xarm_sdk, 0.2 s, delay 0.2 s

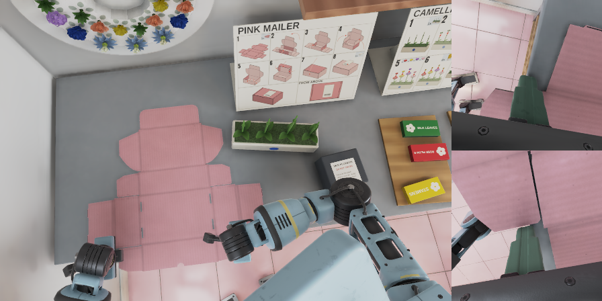R 340 -51 13, -3 -13 -99, 95 -32 1, 0. L 468 328 13, 4 13 -99, 95 -32 0, 0. Base. Camera 369 -1 1015, 24 -12 -96, -43 -90 0
right.set_servo_cartesian([339.6, -50.9, 13.0, 179.4, 7.9, 71.2])
right.set_gripper_position(0)
left.set_servo_cartesian([468.4, 327.8, 13.2, -179.9, -7.7, 71.5])
left.set_gripper_position(0)
base.move(0.0, 0.0, 0.0)

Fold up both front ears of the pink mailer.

right.set_servo_cartesian([345.2, -36.1, 26.1, 180.0, 13.5, 72.0])
right.set_gripper_position(3)
left.set_servo_cartesian([463.7, 313.8, 26.5, -180.0, -13.5, 71.0])
left.set_gripper_position(4)
base.move(-0.2, 0.0, 0.0)
